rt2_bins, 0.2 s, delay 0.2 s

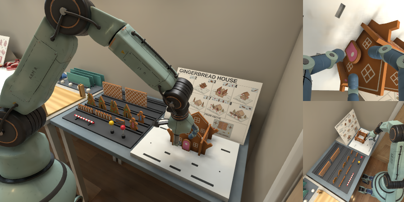R 260 -465 109, 36 -4 -93, 93 -9 36, 46, tips 0 -25 147, 29 17 147, -30 17 147. Base. Camera -283 -556 573, 81 33 -49, 38 -92 1

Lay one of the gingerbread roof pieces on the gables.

0 141 160 136 128 135 128 173 128 128 128 128 128 128 128 128 128 128 128 128
